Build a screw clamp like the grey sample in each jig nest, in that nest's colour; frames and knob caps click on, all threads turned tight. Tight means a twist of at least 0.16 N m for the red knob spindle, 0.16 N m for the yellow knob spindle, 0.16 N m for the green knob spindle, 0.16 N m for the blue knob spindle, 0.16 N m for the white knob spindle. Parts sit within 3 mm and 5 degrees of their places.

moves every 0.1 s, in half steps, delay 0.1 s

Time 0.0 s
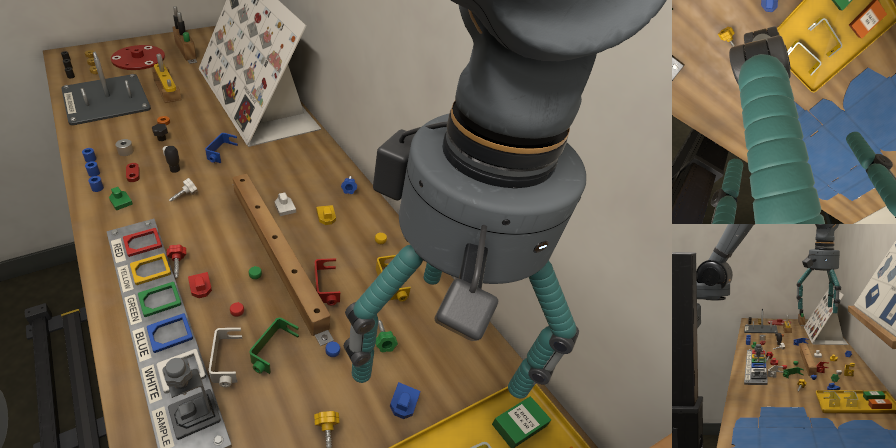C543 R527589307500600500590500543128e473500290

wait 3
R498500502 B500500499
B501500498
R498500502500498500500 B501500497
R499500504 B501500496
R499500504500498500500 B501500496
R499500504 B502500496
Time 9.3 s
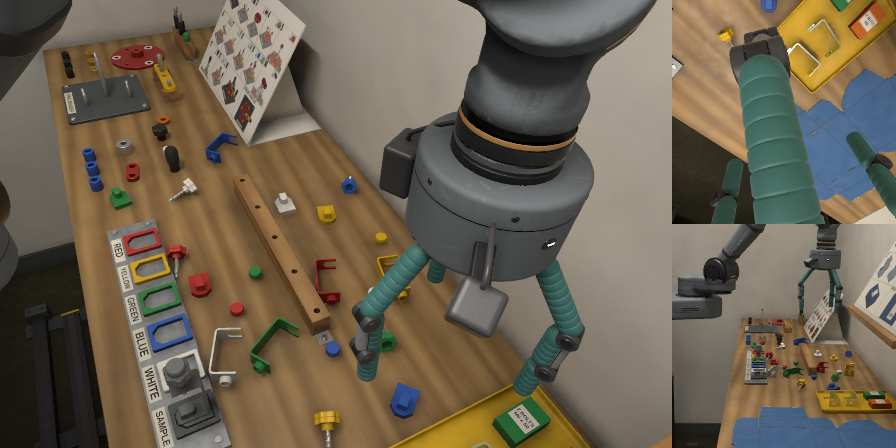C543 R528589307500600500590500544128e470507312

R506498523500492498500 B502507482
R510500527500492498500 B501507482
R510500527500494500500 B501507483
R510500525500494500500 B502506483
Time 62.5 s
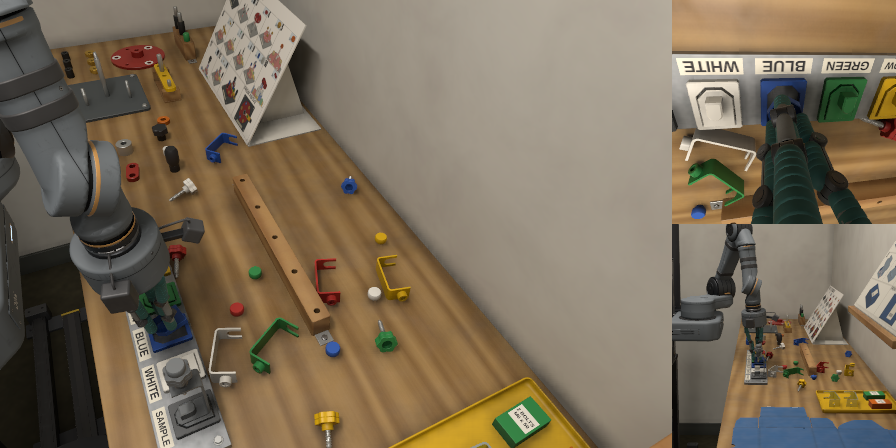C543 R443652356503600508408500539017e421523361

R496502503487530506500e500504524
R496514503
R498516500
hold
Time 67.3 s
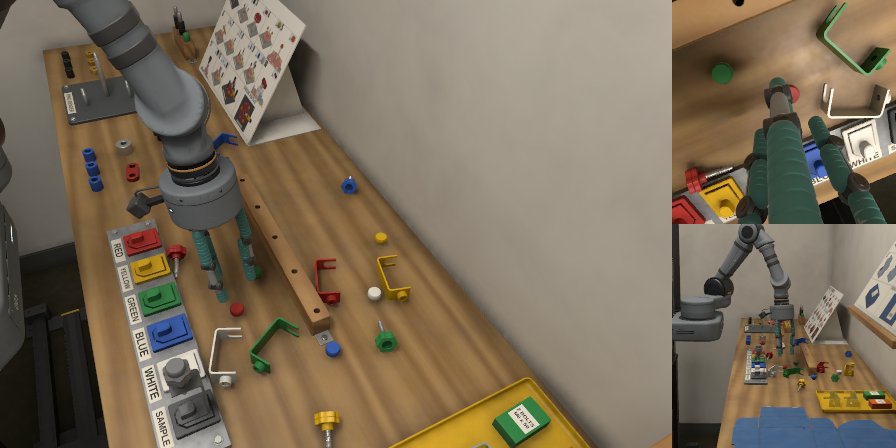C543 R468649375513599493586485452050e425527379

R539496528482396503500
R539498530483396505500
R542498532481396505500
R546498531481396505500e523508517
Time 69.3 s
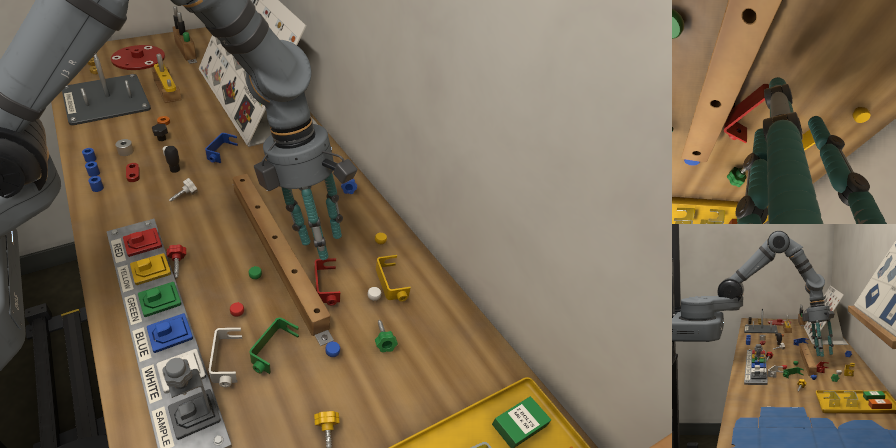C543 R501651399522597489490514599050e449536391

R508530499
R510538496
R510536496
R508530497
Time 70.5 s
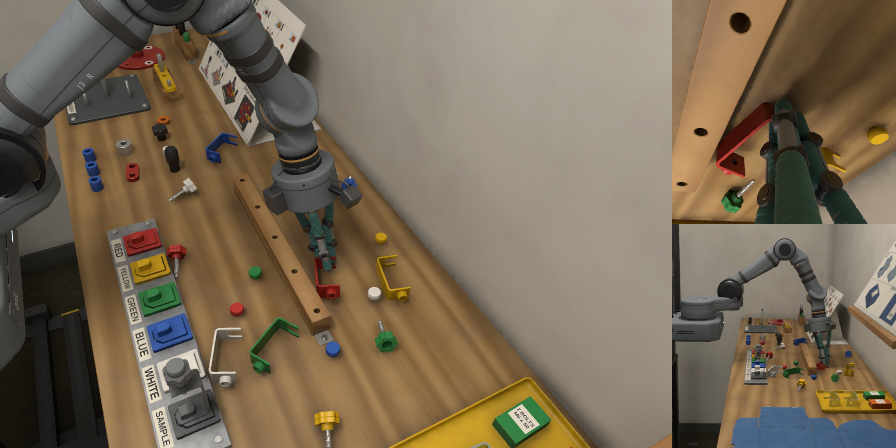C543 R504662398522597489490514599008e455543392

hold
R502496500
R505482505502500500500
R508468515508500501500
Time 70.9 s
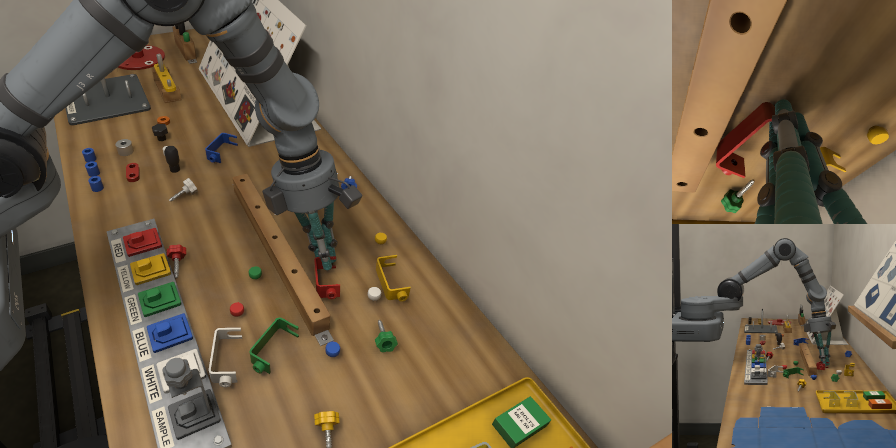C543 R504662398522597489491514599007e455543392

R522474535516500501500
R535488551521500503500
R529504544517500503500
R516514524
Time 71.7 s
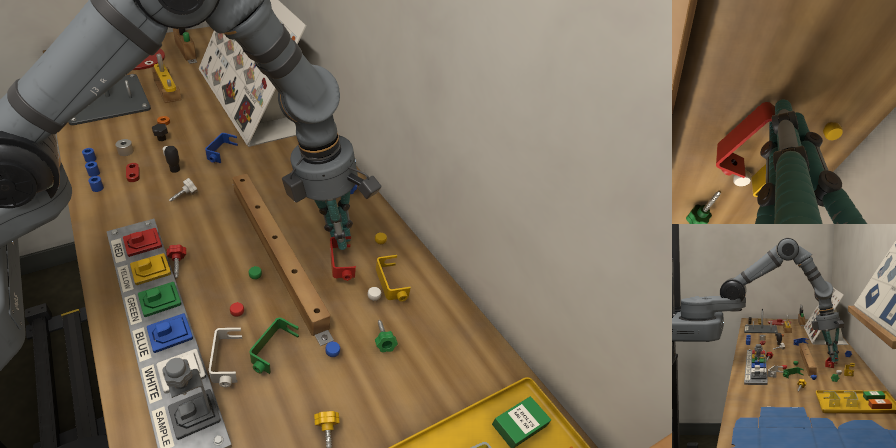C543 R510659408521598502491500600007e459543390

hold
R500504500502500500500
R500508500
R500512500504500499500
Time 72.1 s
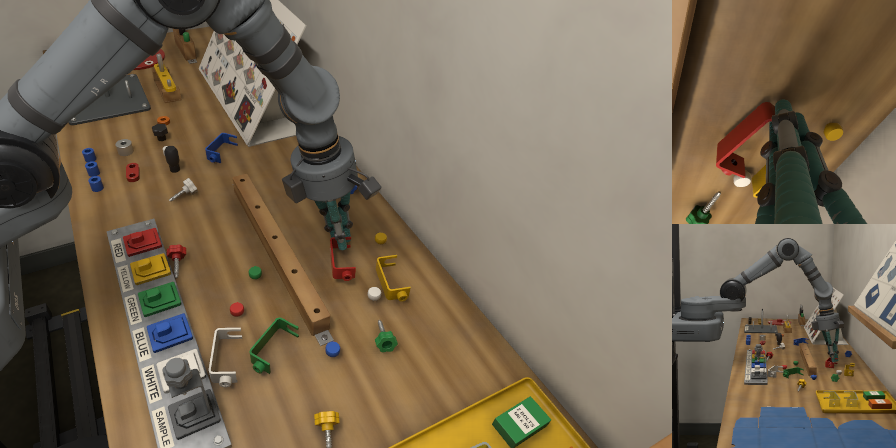C543 R510659408521598502491500600007e459543390

R500510500
R500506498
R500504500
R500506500
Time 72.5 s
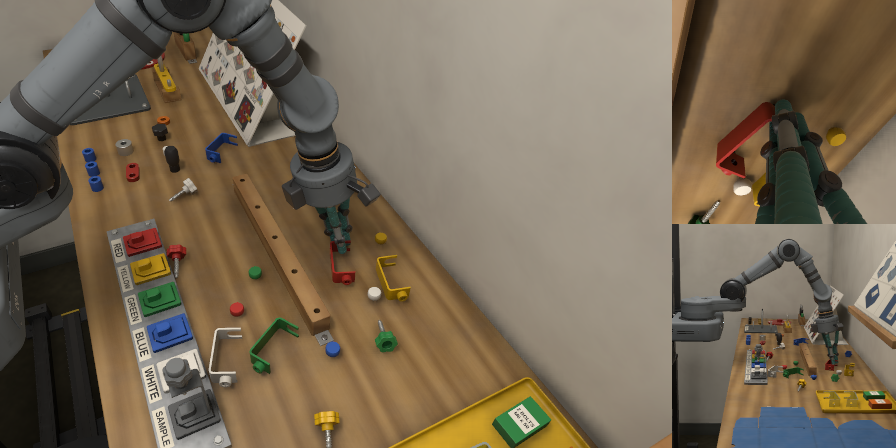C543 R510662408521598504491498600007e460543389

R500506500e499506504
R500500500
hold
hold
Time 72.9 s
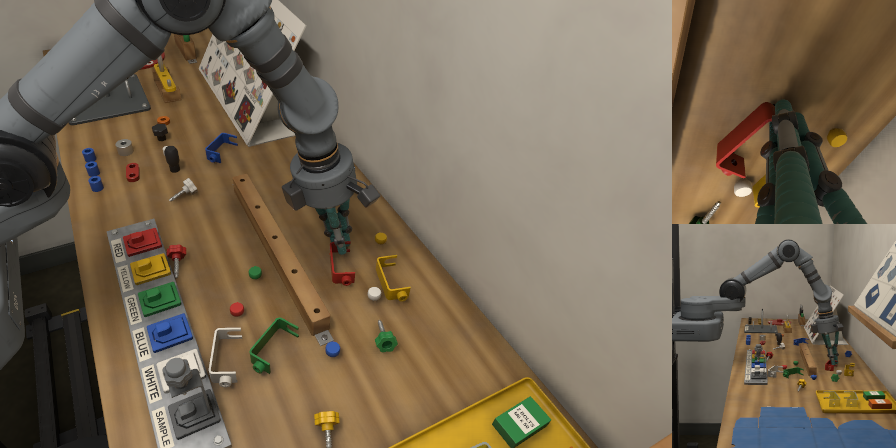C543 R510662408521598504491498600007e460544390

hold
hold
hold
R500500500500500500515
hold
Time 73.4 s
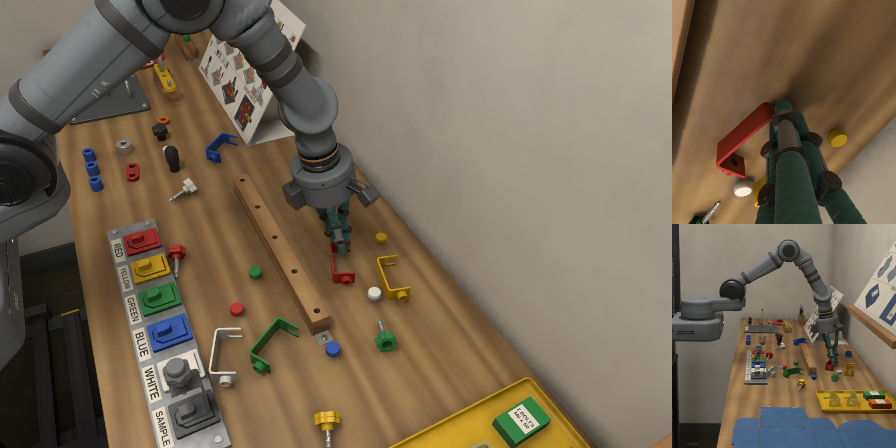C543 R510662408521598504491498600007e460544390

hold
hold
hold
hold
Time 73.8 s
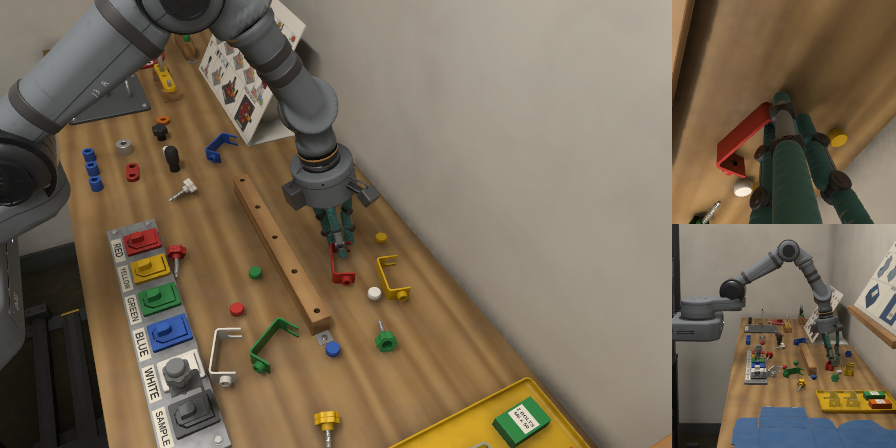C543 R510662408521598504491498600022e460544390

R500496500
R496480499
R491462497502504502500
R489454494511528504500
R490458489520554509528
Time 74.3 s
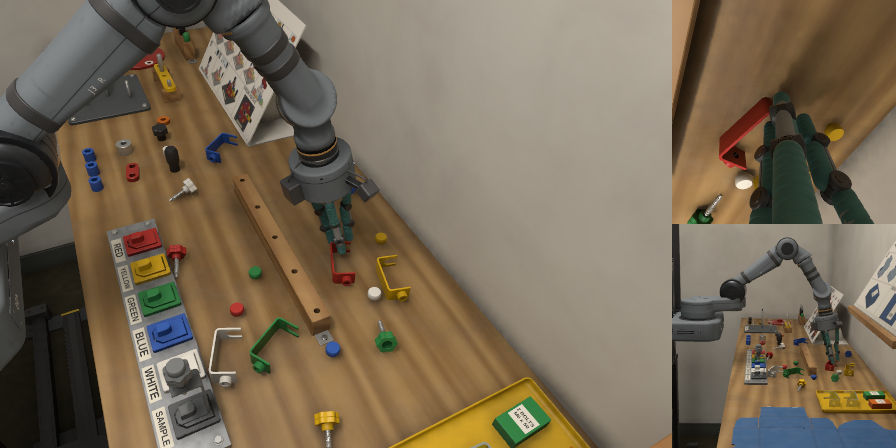C543 R510658407521598505492497600022e458541389

R492472485525574514500
R495484485527586518500
R497492482528590522500
R497492478528590524500
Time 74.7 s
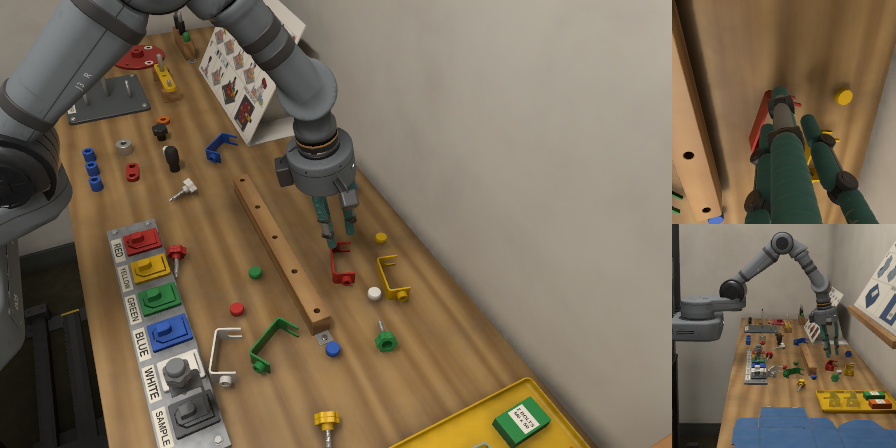C543 R508651405516598512542482589037e457536383

R498494476526590526500
R498494476525590528500
R498496476523588531500
R498496474522588533500
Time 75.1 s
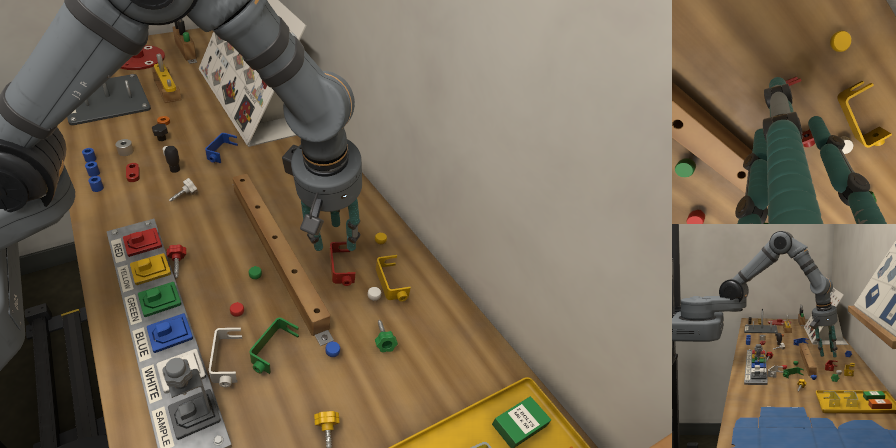C543 R507650400509597523591483537050e459536375

R498496472518586536500
R499494470516586538500
R499496470517586540500
R497498468515584542500
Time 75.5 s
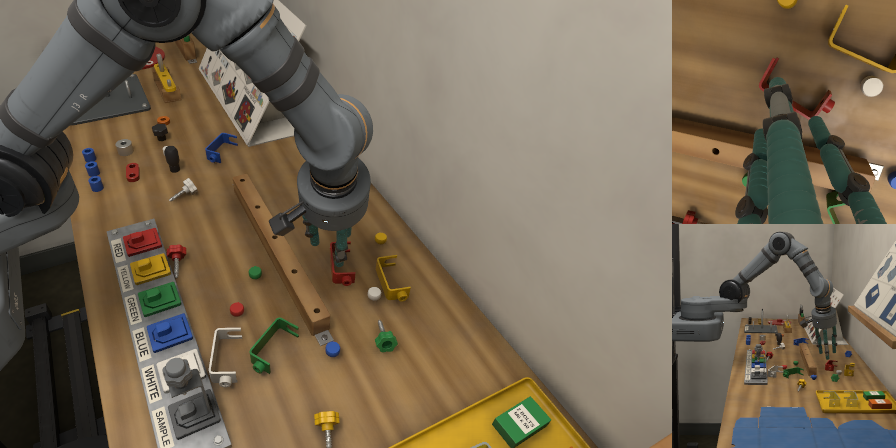C543 R507648394502594533595508471050e463537367

R497500468513576541500
R498504472510562535500
R497514482505534519500
R499520494501506504500
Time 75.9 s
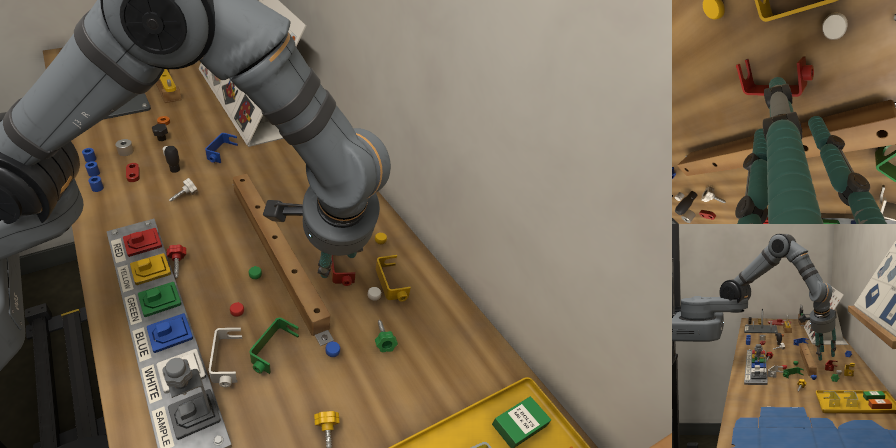C543 R506649387496590543556537426050e468540357

R498514502
hold
hold
hold
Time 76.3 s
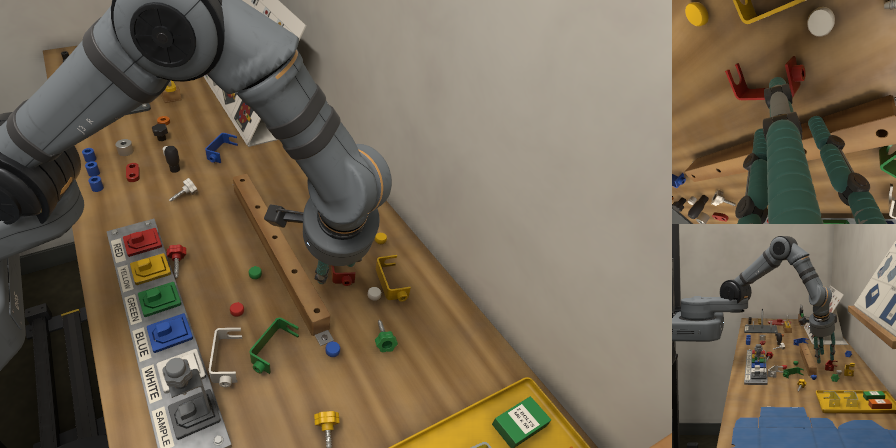C543 R506651387496590543556537426050e469541357

R501510504
R504520510500500498470
R502530514
R501536516
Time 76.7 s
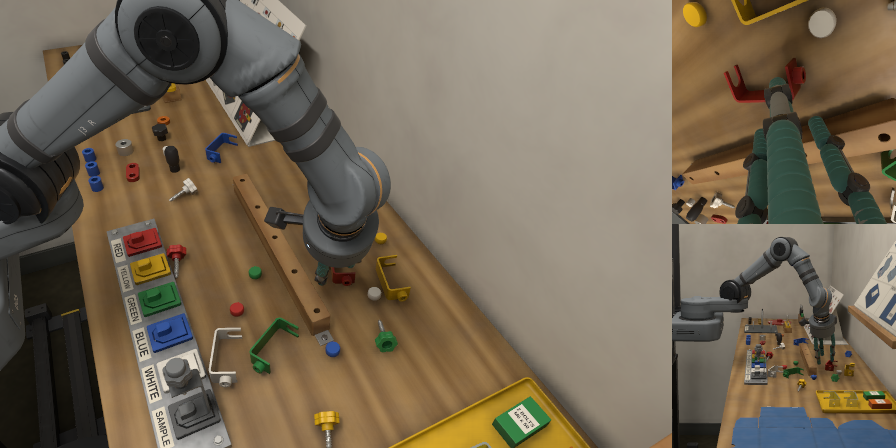C543 R506653387496590542557537426049e470542358

R499534516
R498528514
R499518508
R501510504500500500480
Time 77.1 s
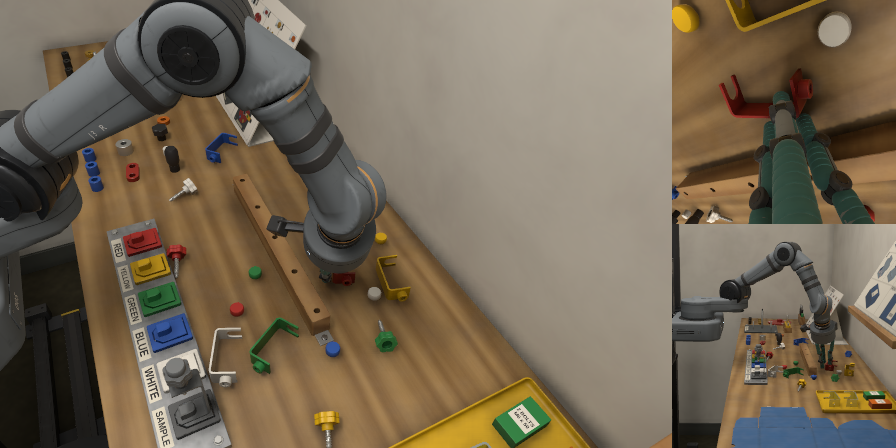C543 R506660391497590542557537426020e473546360

hold
hold
hold
hold
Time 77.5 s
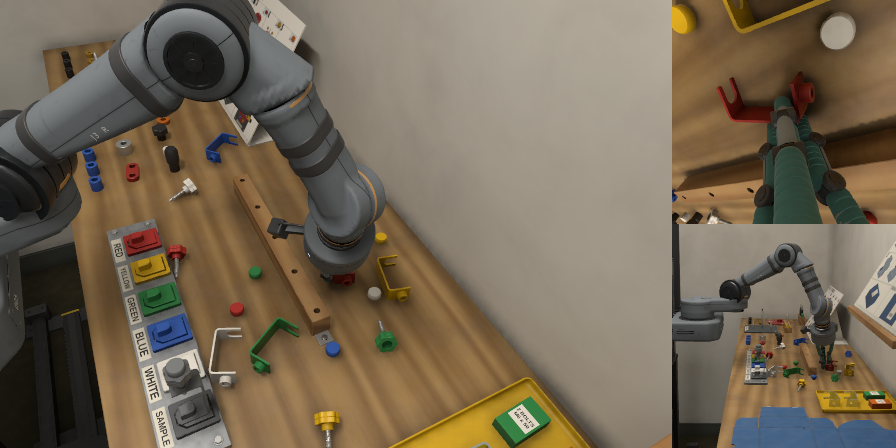C543 R506662391496590542557537426010e473547361

hold
hold
hold
R500496500
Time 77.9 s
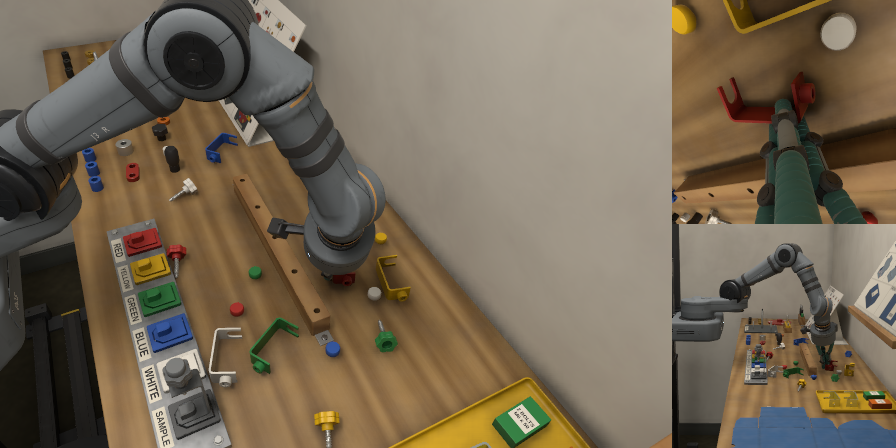C543 R506662391497591542557537426008e473547361

R498478500
R498454498498500502500
R494428499500508510500
R490414502500520524500
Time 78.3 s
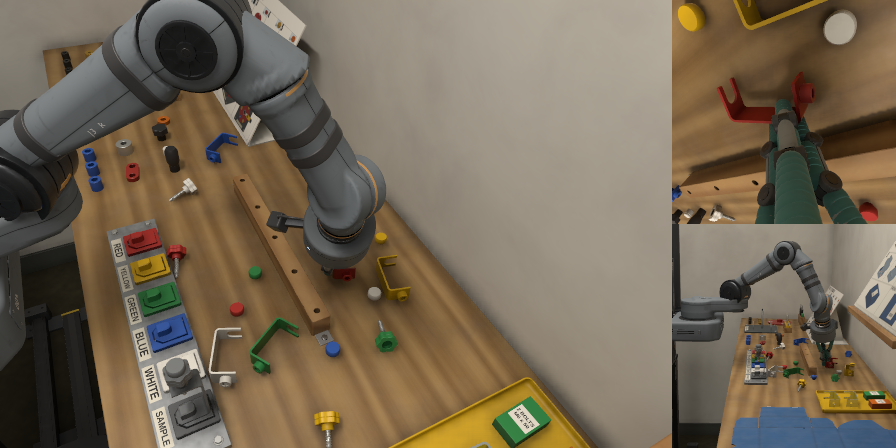C543 R506657391496591542556537426007e471544361

R475426506497540547500
R461448510493558568500
R452468514488566575500
R448476514482566578500
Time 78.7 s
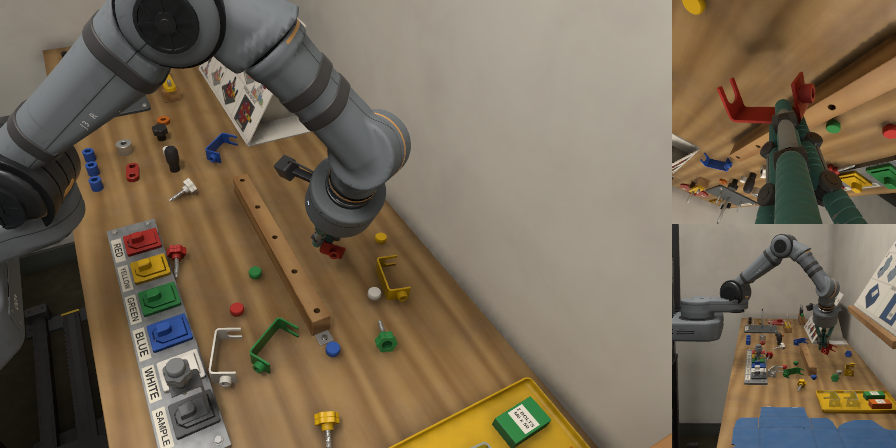C543 R501642393480588543520546414007e470539360

R442480515474564579500
R440484516468558578500
R438490516461554575500
R434494517455552574500
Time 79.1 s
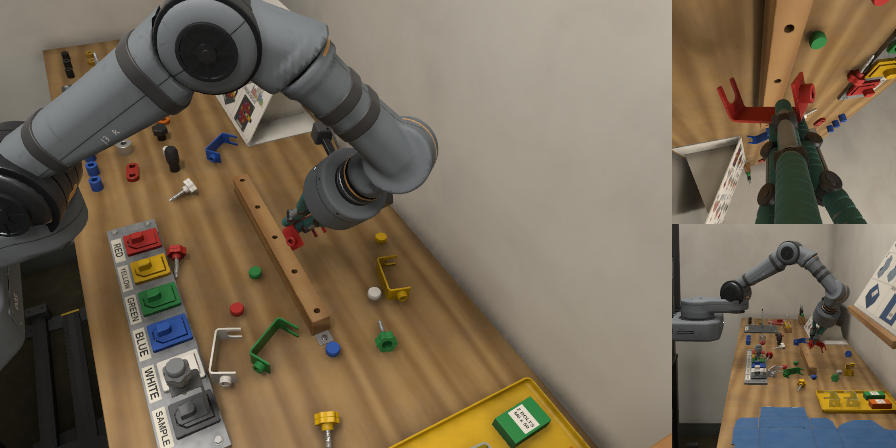C543 R489637396452576543456522413007e476546360

R430498517449548575500
R428502518445542574500
R424512520442536570500
R422522521441530564500
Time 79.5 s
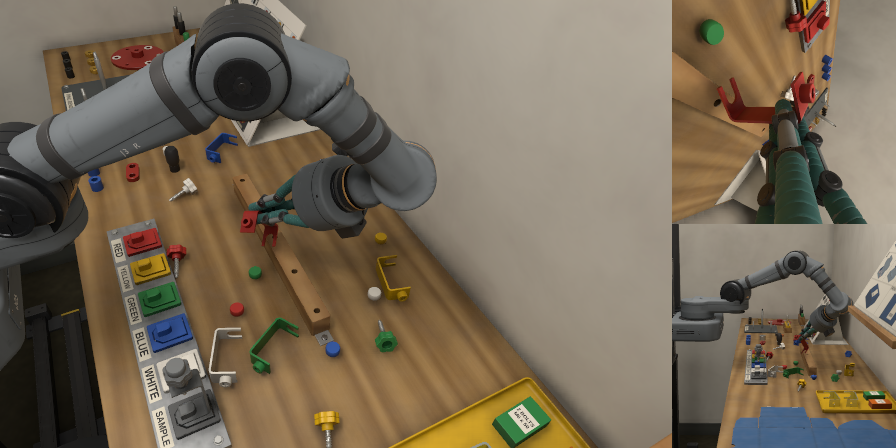C543 R474637399429558540433460438007e482555364

R428536520455520548500
R444548515470512529500
R467544507
R486534502500500498500
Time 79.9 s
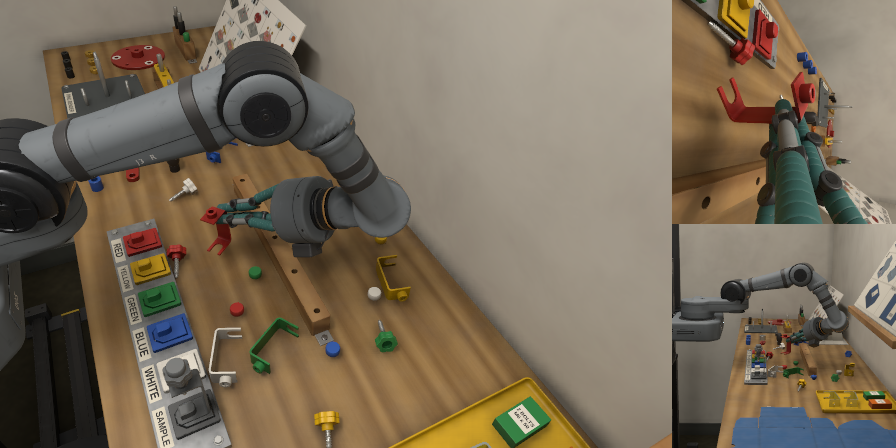C543 R458645404416541535448420469007e485569371

R498518500
hold
hold
hold
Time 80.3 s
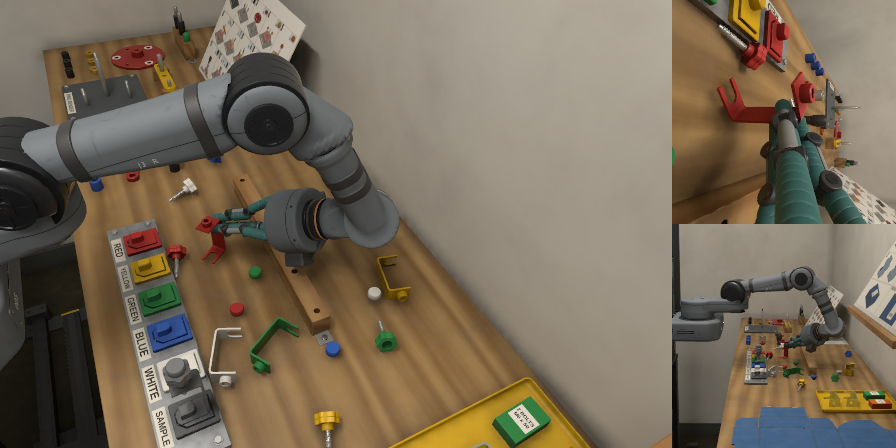C543 R457649404417542535447421468007e485570372

R500500500
R500504500
R500510500
R500512500
R500510500
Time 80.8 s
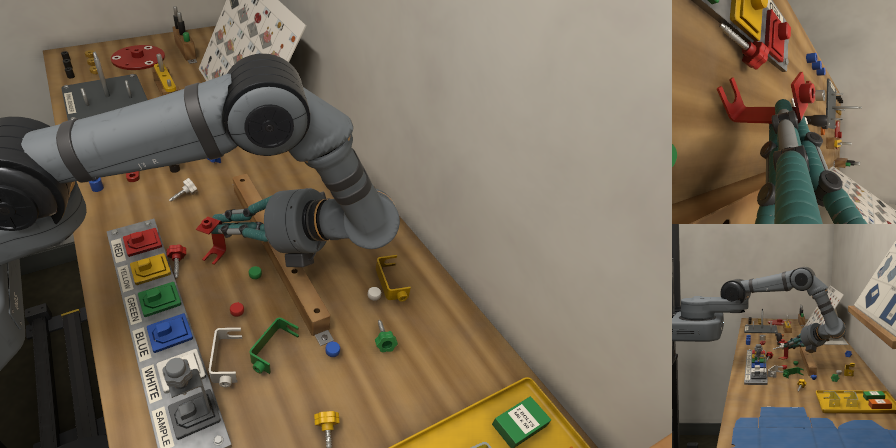C543 R457650404417542535447421468007e485570372

hold
R500504500
R500506500
R500508500
